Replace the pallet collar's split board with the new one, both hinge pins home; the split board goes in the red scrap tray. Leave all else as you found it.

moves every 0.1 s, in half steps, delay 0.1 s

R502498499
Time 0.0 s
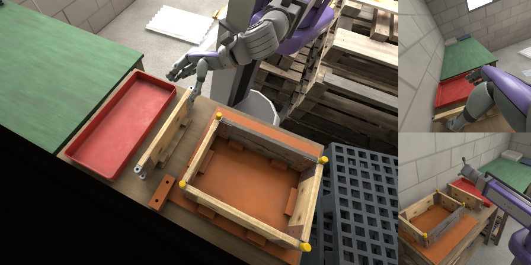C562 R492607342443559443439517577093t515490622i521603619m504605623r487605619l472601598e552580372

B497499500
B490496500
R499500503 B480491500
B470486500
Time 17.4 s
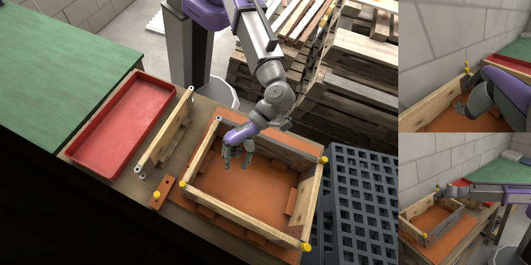C562 R536640298504576435400500494015t515524622i515571623m506536587r491531578l482532570e556603360

R612498529500482500500
R610498530499482498500
R610498530499484498500
R611498528500484500500
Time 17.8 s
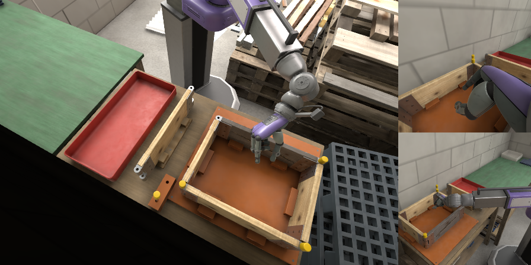C562 R559640304512575435402500482015t515524622i515571623m506536587r491531578l482532570e571603368

R611498528500484500500
R611498528500484500500
R610498529500484500500
R608500525500484500500
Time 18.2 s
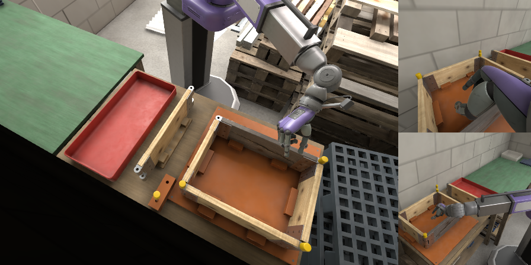C562 R582640310518575437404500472015t515524622i515571623m506536587r491531578l482532570e587604375

R608506522499484498500
R592520509499486498500
R568540490500490500500
R541550475
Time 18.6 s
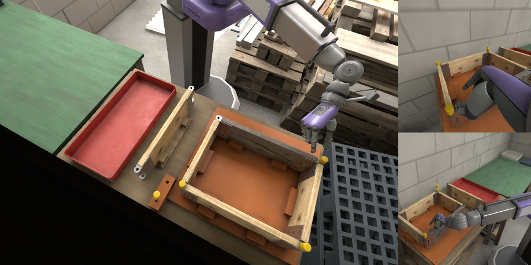C562 R603642314524575438407499463015t515524622i515571623m506536587r491531578l482532570e602605379

R521550472
R507534480
R501516490
hold
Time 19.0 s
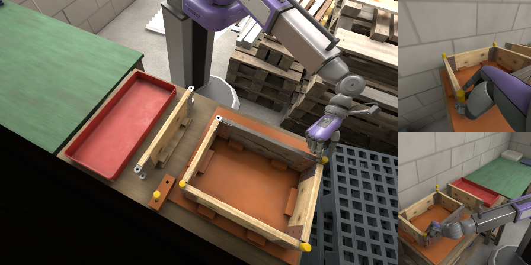C562 R610651309525575439408499461015t515524622i515571623m506536587r491531578l482532570e607613374

hold
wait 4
R496498500
hold
hold
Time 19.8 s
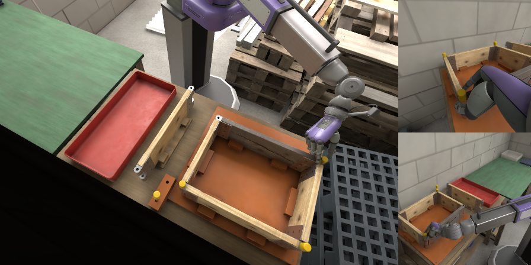C562 R610652309525575439408499461015t515524622i515571623m506536587r491531578l482532570e607614374

hold
Rt500505500i500495500
Rt500506500i500494500
Rt500506500i500494500
Rt500505500i501495500
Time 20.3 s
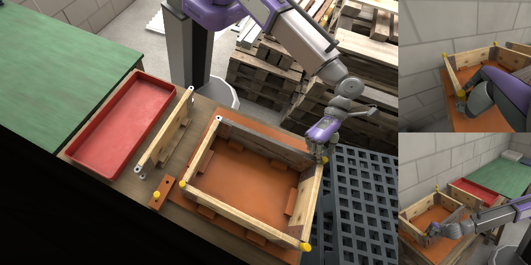C562 R609652309525575439408499461009t515528622i515567623m506536587r491531578l482532570e607614374

Rt500505500i501495500
Rt500505500i501495499
Rt500503499i500498500
Rt501507497i501493499m500499497r500499497l501500498
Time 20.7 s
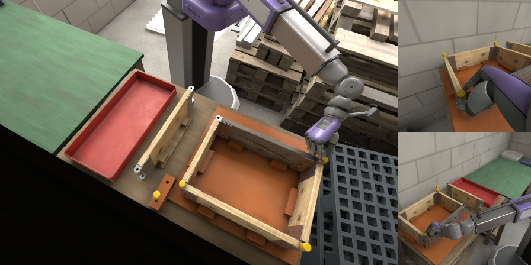C562 R609652309525575439408499461004t515531623i516564622m506536587r491531578l482532570e607614374

Rt501509496i501491498m500498496r500499496l502499496
Ri501490498m500498496r500499496
R498482501t501509497i501490498m500498496r500499496l502500496
R498452501m501498496r500499496l502500496
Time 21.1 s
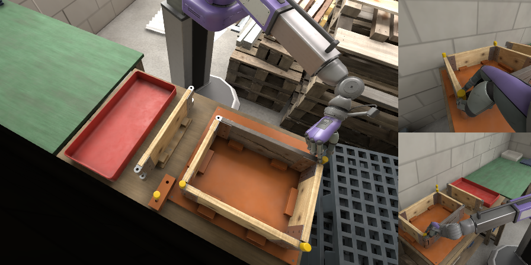C562 R609652309525575439408499461002t515532622i516563622m506534583r491530575l483531566e607614374

R498424501t501510497m501498496r500499496
R498408501m501499496r500499496l501499496
R498400501i501492498m500499496r500499496l500499496
R498398501t501510497m500499496r500499496
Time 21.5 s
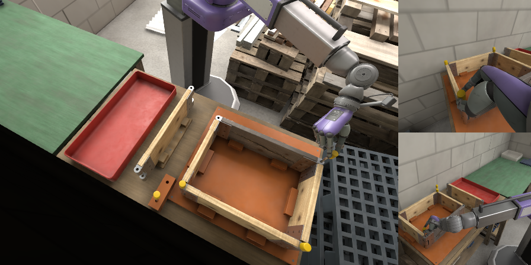C562 R609637309525575439408499461001t515531622i516562622m507533578r492529571l484531561e607603374

R488400500m500499496r500499496l500500497
R474404498499502498500i501491498m500499496r500500496
R447424495499508498500
R414458493500512500500m500500497r500500497
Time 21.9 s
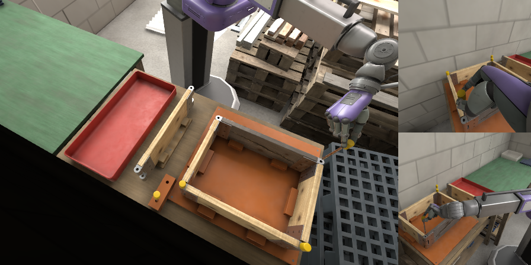C562 R606617308525575439408500462001t515532622i516563622m507531574r492528567l483530558e605586374

R389486490500516500500
R382498490500516500500
R381498491498518501500m500501498r500501497
R380498489498518501500
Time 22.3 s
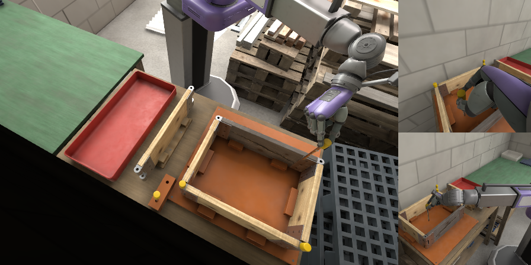C562 R585614306519575437404500471001t515532622i516563622m507532572r492528566l483530557e592582371

R380498489500518500500
R382498490500518500500
R382498490500518500500
R382498490498518501500
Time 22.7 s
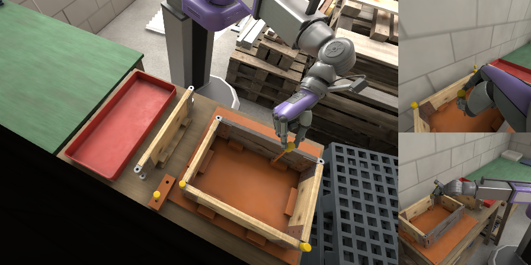C562 R560614303511575435401500483001t515532622i516563622m507533570r492529564l483531557e575582367

R382498490498518501500
R381498491500518500500
R382498490500518500500
R382498490501518502500
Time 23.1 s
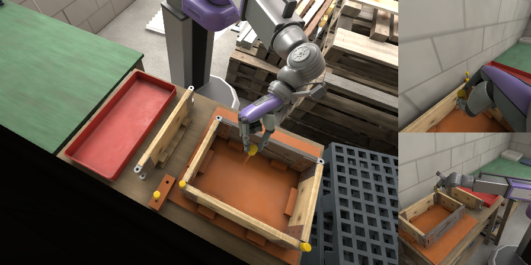C562 R536614300504575434400501495001t515532622i516563622m507533570r492529564l483531557e559582363

R382498490501518502500
R382498490500518500500
R382498490498518501500
R384498489498516501500
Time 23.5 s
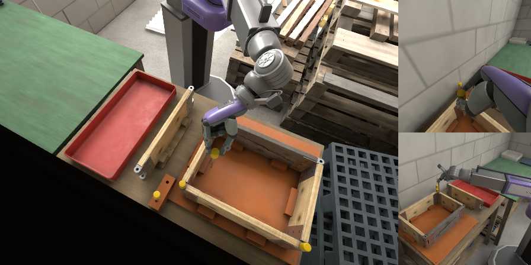C562 R512614297496575434400500507001t515532622i516563622m507533570r492529564l483530557e542582357

R384498489498516501500
R382498490500518500500
R398516493501516502500
R421546493501512502500
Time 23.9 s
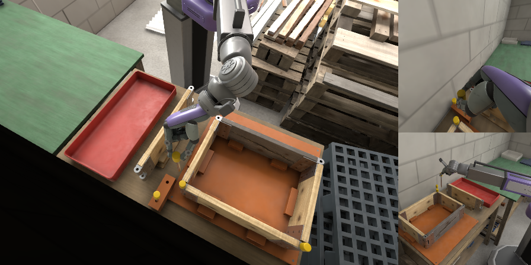C562 R488615295488575435402500519001t515532622i516563622m507533570r492529564l483531557e525582351

R452574497500508500500
R479588500
R495586503
R502572503
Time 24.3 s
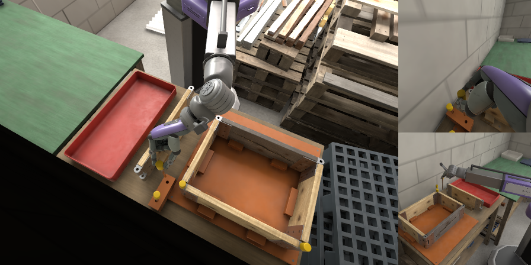C562 R480630294485575436403500523001t515532622i516563622m507533570r492529564l483531557e517593347

R502548503
R501522502
hold
hold
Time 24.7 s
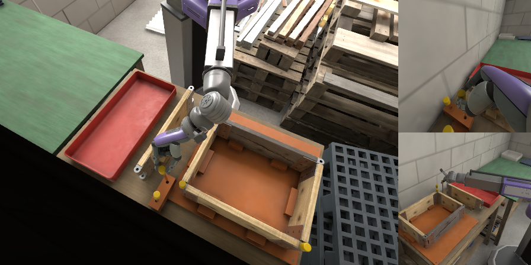C562 R480639294485575436403500523001t515532622i516563622m507533570r492529564l483530557e517602347

hold
hold
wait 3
Rt502509497
R504498503
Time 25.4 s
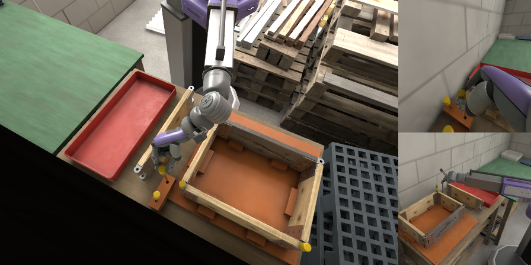C562 R480639294485575436403500523001t515532622i516563622m507533570r492529564l483530557e517602347

hold
hold
hold
R501506502499500503500
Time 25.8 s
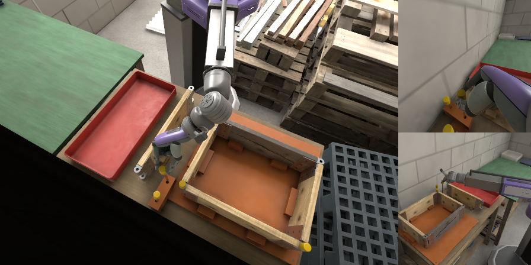C562 R480639294485575436403500523001t516532622i516563622m507533570r492529564l483530557e517602347

R501514502497500504500
R501520502
R499524503
R499526503
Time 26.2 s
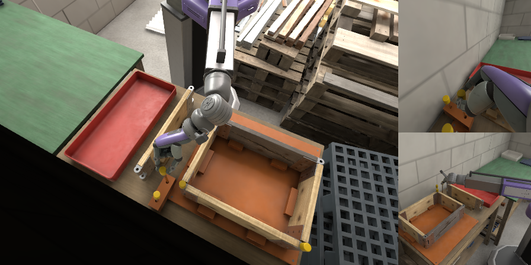C562 R480641294484574435403499523001t516532622i516563622m507533570r492529564l483530557e517605348

R501530502
R501536502
R501544502
R499542503
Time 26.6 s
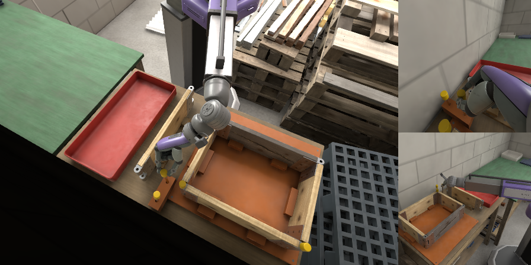C562 R480648294484574435403499523001t516532622i516563622m507533570r492529564l483530557e518611348

R501530502
R501516502
hold
hold
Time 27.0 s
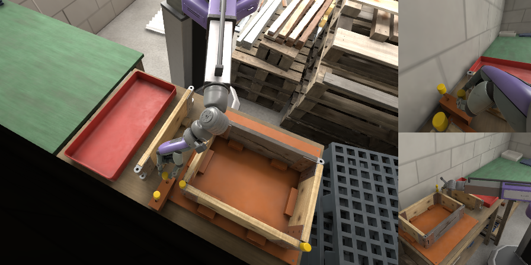C562 R480655294484574435403499523001t516532622i516563622m507533570r492529564l483530557e518617348

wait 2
Rt501505499i501495499r500500499
Rt501500500i500499500r500500501l499500500
Rt500499500i500501500r499500500l499500500
Rr500500499l501500500
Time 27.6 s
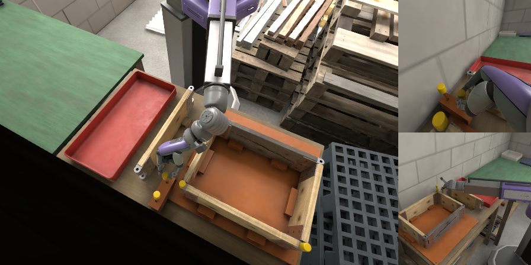C562 R480655294484574435403499523002t516531622i516563622m507533570r492529565l483530557e517617348

Rt500499500i500501500r500500499l501500500
Rt500499500i500501500
Rt500495500i500505500m500500501r500500501l500500501
Rt500494500i500507500m500502505r500501507l500501505
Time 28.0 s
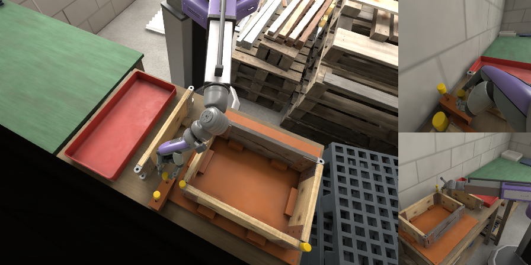C562 R480655294484574435403499523004t516530622i516565623m507533570r492529565l483530556e517617348

Rm499502510r499501506l500499507
Ri500503500m499500510l500501507
R499486503m499502509r499501503l500500505
R500466504i499500500r500501503l500501504
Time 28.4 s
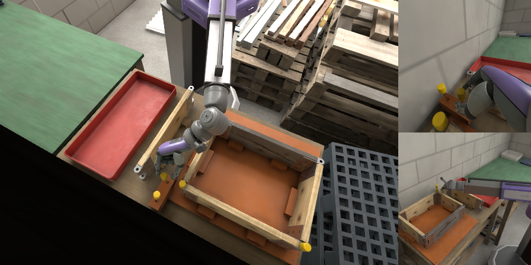C562 R480655294484574435403499523014t515524622i516571623m506534579r492530571l483530562e518617348

R505448518m500502504r500501503
R511442537m500501503r500501503
R516444558r500501503l500501502
R517452568m500501502l500501502
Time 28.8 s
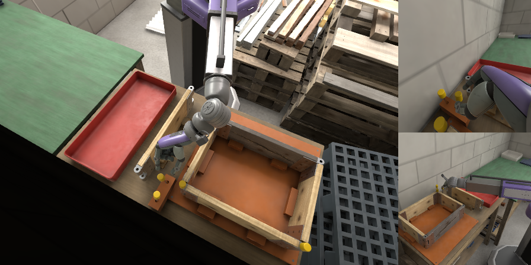C562 R481646297484574435403499523015t515524622i515572623m506536584r492531575l482531566e518610351

R516460562r500500502l500501504
R513470548l500501504
R508482530m500500501
R503490514
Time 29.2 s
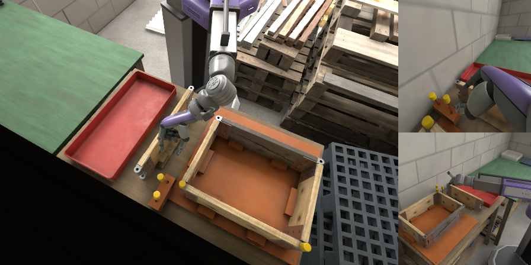C562 R484638309484574435403499523016t515524622i515572623m506536586r492531578l482532569e521603363

hold
hold
R500500500
hold
hold
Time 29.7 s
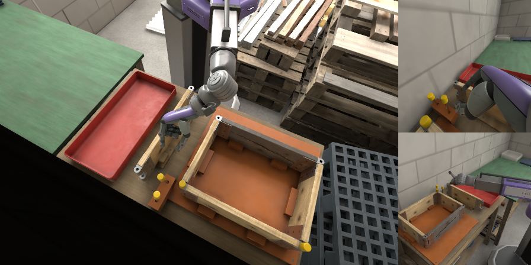C562 R484637311484574435403499523016t515524622i515572623m506536587r492531578l482532570e521602365

Rt500499500i500502500
Rt499492501i501510500m499505508r499501505l500500502
Rt499480502i503521499m498525528r498509524l498505514
Rt500473501i503526497m497544534r495538541l494523530
Rt500474499i502522496m499556526r497564537l489552531
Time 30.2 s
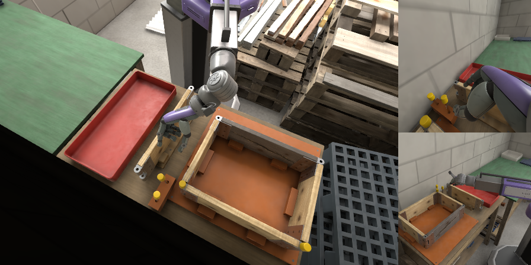C562 R484637311484574435403499523040t514512624i517586622m505548605r490535592l481534578e521602365

Ri504513497m500543511r498563518l491558517
Rm500528502r500541501l494545502
Rm500514500r500518496l500521495
Ri501501500l501509496
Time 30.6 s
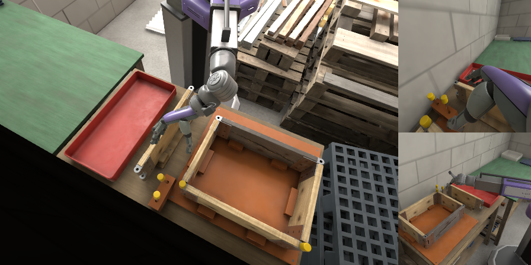C562 R484637311484574435403499523093t515491622i521603619m504600623r487601620l471594602e521602365

R514498504500494500500t500503500i500498501m500494500r500498499l501499500
R534500508501484502500t500506500i500494502m500489500r500493500l500495502
R556502515501472502500t500509500i500491503r500489500l500496502
R571502518503464501500t500511500i500490503m500491500r500489500l500497502
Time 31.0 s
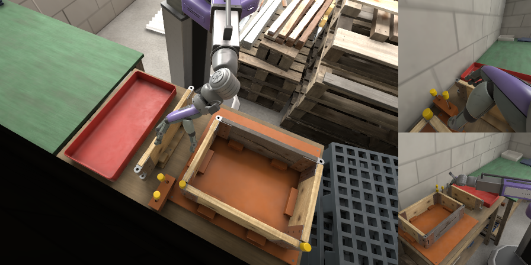C562 R489638312488574434401498516088t515495622i521600620m504596623r487600619l472594602e523602367

R581502519503460501500t500511500i500490502m500491500r500489500l500497501
R583502518503460501500t500511500i500489502m500489500r500489500l500495502
R583502518503458501500t500510500i500489501m500489500r500489500l501493503
R583502518504458500500t500508499i500489500m500489499r500489500l501495502
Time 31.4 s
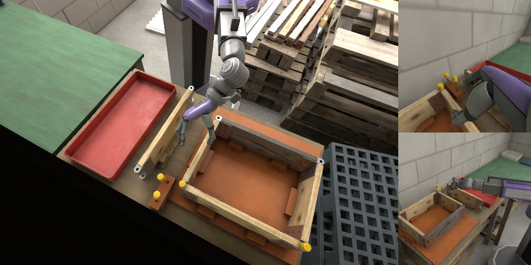C562 R505638315505576435401497489064t515508622i521587623m504585623r487586619l472590604e529602378

R581502519504458500500t500506500i500491500m500494500r500495500l501494502
R583502518503458501500t500506500i500493500m500495500r500495500l500493502
R582504516503458501500t500506500i500498500m500497500r500497500l500496501
R584504515503458501500t500499500i500497500m500498500r500497500l500495501
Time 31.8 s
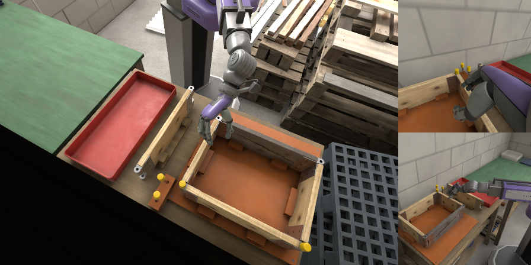C562 R523639319523578441408497461045t515516622i521576623m504576623r487577620l472582606e534602387

R584504515504458500500t500502499i500496499m500497499l500496501
R585502517504458500500t500497500i500499500m500499500l500499500
R582502516503458498500t500502500l500498500
R584502515502458499500t500501500i500501500l500499500
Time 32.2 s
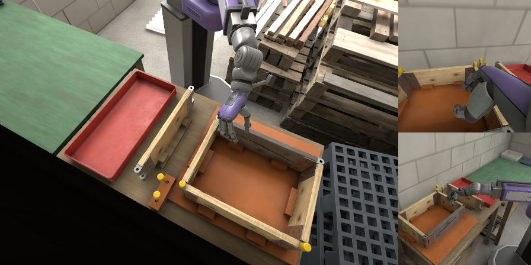C562 R540640323537579452423498436042t515517622i521573623m504574623r487575620l472578607e538602392

R584504515503458501500t501506500i500497500m500499500
R584504515504456500500t500503500i500501500m500501500l500499500
R578516514504460500500i500501500
R568536511503466501500m500501500
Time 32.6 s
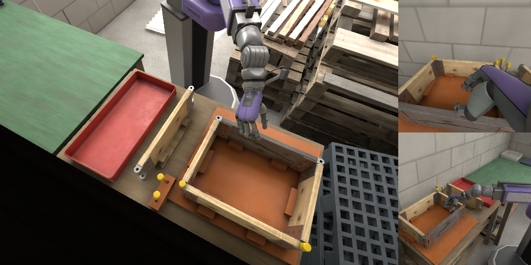C562 R558641327549580466445499417038t515520622i521573623m504574623r487575620l472577607e542602394

R548556508502476499500l501499500
R523568505l501499500
R505568502502496499500
R500562500
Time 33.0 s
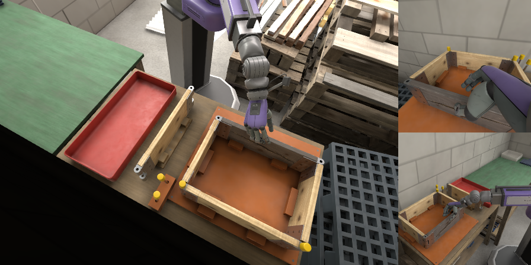C562 R566653329553581474457500410039t515520622i521574623m504575623r487575620l473576607e545610393

R500544500
R498522501
hold
hold
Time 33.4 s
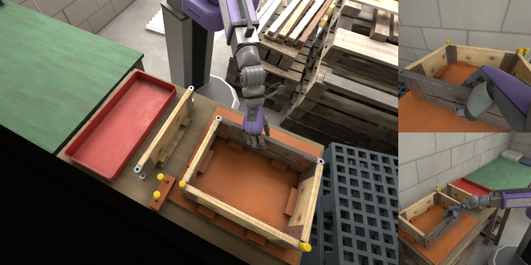C562 R566661329553581475457500410039t515520622i521574623m504575623r487575620l473575607e545617392

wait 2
Rt500503500i500497500m500496500r500496500l499493501
Rt500505500i500495500m500495500r500495500l499491501
R501498502i500495500m500495500r500495500
Rt500504500i500495500m500495500r500495500l500498500
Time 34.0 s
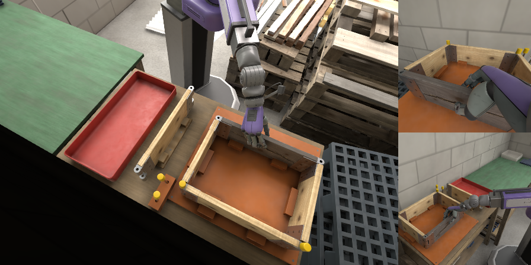C562 R566661329553581475457500410033t515523622i521571623m504571623r487572620l472569608e545617392

Rt500504500i500495500m500495500r500495500
Rt500504500i500495500m500495500r500495500l500499500
Rt500504500i500495500m500495500r500495500l500499500
Rt500505500i500494499m500495500r500495500
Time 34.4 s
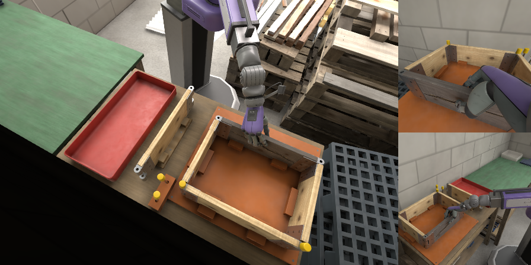C562 R566661329553581475457500410023t515528622i521565623m504565623r487566620l472567608e545617392

Rt500505500i500494499m500499500r500495500l500497500
Rt500505500r500494500l500494500
Rt500505498i500499500m500498499l500493500
Rt502517493i500493498m500494498r500496499
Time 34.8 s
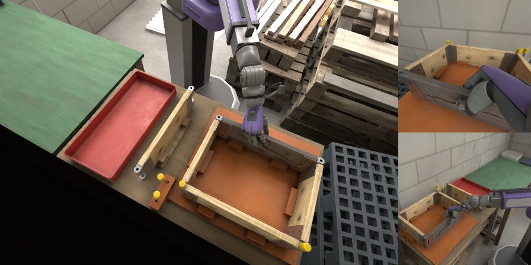C562 R566660329553581475457500410017t515531623i521561622m504563623r487561620l472563608e545617392

Rt503528486i499486496m500490496r501494498
Rt504531485i499484495r501493498l501498500
R502498508503500498500m501491496r501493498l501496499
R508496518507500496500i499483495
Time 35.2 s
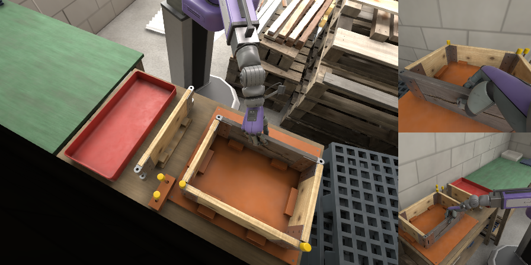C562 R566661329553581475457500410013t516533621i521561622m504561622r487560620l472560608e545617392

R515494531507500496500r501493497
R518488540503498498500i500484495m500491497l501499500
R518468540497494499500t504531484i500485495l501502500
R512436530494492501500m500493498r500497499l500502500
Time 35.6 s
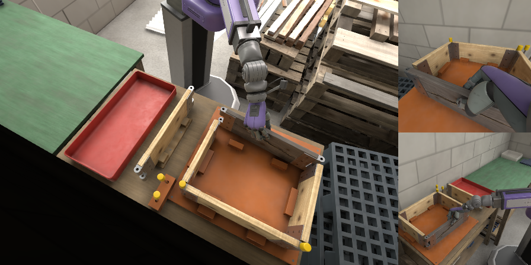C562 R569660335555581478459504409012t516532622i520560622m504559622r488558619l473558608e546616396

R506404519495492503500t503532484r500499500l500499500
R503388510497496502500l499500500
R495382503497500499500
R481382499499504498500r500496499l500498500
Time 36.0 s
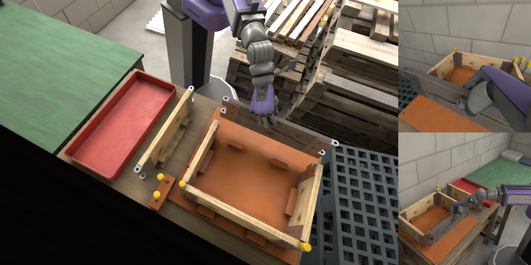C562 R571641338554581478462500407012t515532622i519560622m504560623r488559620l472559608e547604401

R458394494499512498500
R431418490500520500500
R408444487500528500500
R394470486500532500500
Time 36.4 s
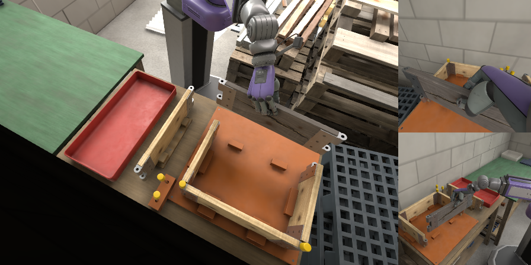C562 R561623336552581473453500412012t515532622i519560622m504559623r487558620l473557608e543588401

R389490486499534498500
R387498485498534501500
R387500485498534501500
R387498485500536500500
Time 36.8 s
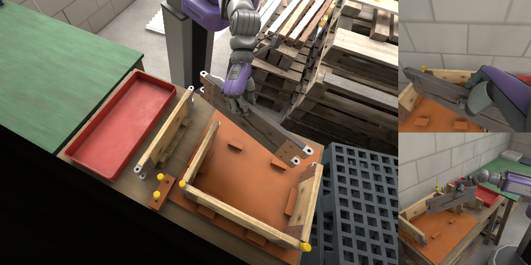C562 R539621332544581461434500425012t515532622i519560622m504559623r487558620l473557608e533585400

R387498490500536500500
R387496494500536500500
R386498501501536502500
R385498507501538502500
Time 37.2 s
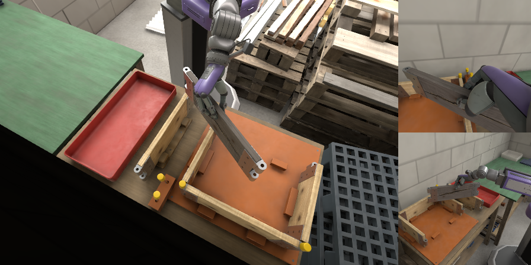C562 R516621330534581452418501443012t515532622i519560622m504559623r487558620l473557608e523585398

R388498512499538503500
R389496518498536501500
R388498525500536500500
R389498531500538500500
